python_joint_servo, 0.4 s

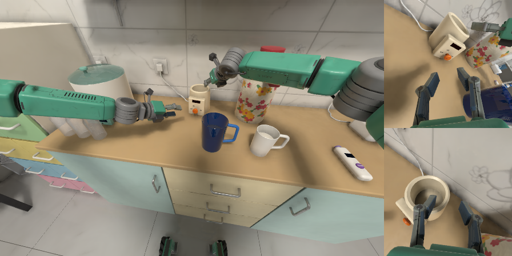R joints 98 15 80 67 65 47 45, 777 -64 167, 73 22 -64, 34 -94 6, 50. L joints 102 40 59 106 6 14 151, 622 103 97, 62 -66 -41, -16 -62 77, 41. Torso joints 234. Camera 129 5 440, 74 3 -67, 5 -100 0
right.servo_j([1.718, 0.264, 1.393, 1.168, 1.130, 0.820, 0.779])
right.gripper.move(0.050)
left.servo_j([1.781, 0.704, 1.035, 1.849, 0.100, 0.250, 2.631])
left.gripper.move(0.041)
torso.move(0.234)

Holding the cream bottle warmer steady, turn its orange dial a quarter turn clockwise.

right.servo_j([1.636, 0.167, 1.385, 0.964, 1.154, 0.734, 0.688])
left.servo_j([1.644, 0.549, 1.125, 1.627, 0.140, 0.213, 2.562])
